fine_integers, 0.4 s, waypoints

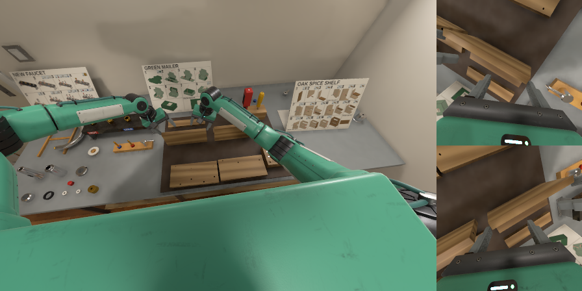R 643 13 144, 9 32 -94, 26 91 33, 81. L 648 192 143, 8 -31 -95, -22 92 -32, 81. Base. Head -9 58. Camera 125 -9 761, 52 -8 -85, -15 -99 0
64286,1324,14363,4168,30269,5152,8055,64773,19167,14256,-3594,30410,-4958,8071,0,0,0,-1500,10155

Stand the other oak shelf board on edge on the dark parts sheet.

64640,1670,14351,4210,30201,5388,8000,65115,18739,14330,-3637,30359,-5177,8000,2,-5,2,-1492,10152
